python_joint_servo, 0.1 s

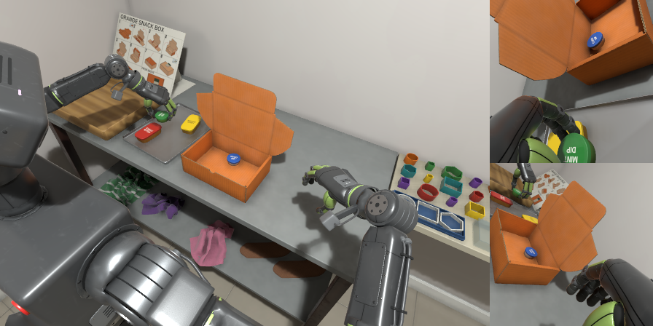R joints 4 75 18 104 115 -68 -38, 428 -364 1038, 22 27 -94, 61 71 35, 60, tips 15 9 125, 21 84 125, 4 84 125, -13 85 121, -27 87 110. L joints 67 53 -54 90 86 -70 -34, 558 254 956, 16 9 -98, -49 87 0, 42, tips 15 -18 124, 24 -74 125, 6 -76 125, -10 -43 56, -22 -42 51. Torso joints 380. Base. Camera -41 -400 1564, 64 32 -70, 49 -87 6
right.servo_j([0.064, 1.317, 0.320, 1.817, 2.016, -1.195, -0.662])
right.gripper.move(0.060)
right.move_thumb(0.015, 0.009, 0.125)
right.move_index(0.021, 0.084, 0.125)
right.move_middle(0.004, 0.084, 0.125)
right.move_ring(-0.013, 0.085, 0.121)
right.move_little(-0.027, 0.087, 0.110)
left.servo_j([1.176, 0.923, -0.948, 1.569, 1.507, -1.215, -0.588])
left.gripper.move(0.042)
left.move_thumb(0.015, -0.018, 0.124)
left.move_index(0.024, -0.074, 0.125)
left.move_middle(0.006, -0.076, 0.125)
left.move_ring(-0.010, -0.043, 0.056)
left.move_little(-0.022, -0.042, 0.051)
torso.move(0.380)
base.move(0.000, 0.000, 0.000)

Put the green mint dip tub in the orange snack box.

right.servo_j([0.068, 1.319, 0.313, 1.814, 2.017, -1.192, -0.664])
right.gripper.move(0.061)
right.move_index(0.021, 0.085, 0.125)
left.servo_j([1.189, 0.897, -0.942, 1.671, 1.577, -1.279, -0.629])
left.gripper.move(0.027)
left.move_thumb(0.016, -0.038, 0.120)
left.move_index(0.022, -0.064, 0.124)
left.move_middle(0.006, -0.065, 0.123)
left.move_ring(-0.011, -0.043, 0.056)
